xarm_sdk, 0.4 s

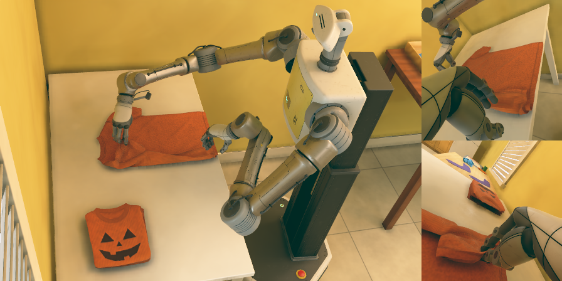R 723 -132 841, 7 27 -96, 23 93 28, 0, tips 18 45 135, 27 56 136, 3 51 135, -11 50 131. L 367 -42 893, 0 0 -100, -76 65 0, 35, tips 14 -25 134, 25 -77 136, 7 -76 136, -12 -77 132. Base. Camera 754 1275 2365, -18 -66 -72, -98 14 12
right.set_servo_cartesian([722.8, -132.1, 841.0, 163.8, 0.3, 166.2])
right.set_gripper_position(0)
right.move_thumb(17.7, 45.5, 134.5)
right.move_index(27.2, 55.7, 136.2)
right.move_middle(2.5, 51.1, 134.7)
right.move_ring(-11.5, 49.7, 131.0)
left.set_servo_cartesian([366.9, -41.7, 892.7, 180.0, -0.1, -130.3])
left.set_gripper_position(288)
left.move_thumb(14.4, -25.2, 134.1)
left.move_index(24.9, -76.6, 136.0)
left.move_middle(6.6, -76.4, 135.6)
left.move_ring(-11.6, -77.1, 131.7)
base.move(0.0, 0.0, 0.0)

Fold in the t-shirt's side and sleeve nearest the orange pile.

right.set_servo_cartesian([724.2, -142.3, 818.7, 160.5, 0.3, 165.0])
right.move_thumb(22.5, 82.6, 114.6)
right.move_index(18.6, 30.7, 123.5)
right.move_middle(5.5, 41.3, 129.3)
right.move_ring(-11.4, 51.3, 131.6)
left.set_servo_cartesian([366.9, -41.6, 892.8, 180.0, -0.1, -130.3])
left.move_thumb(14.3, -25.0, 134.1)
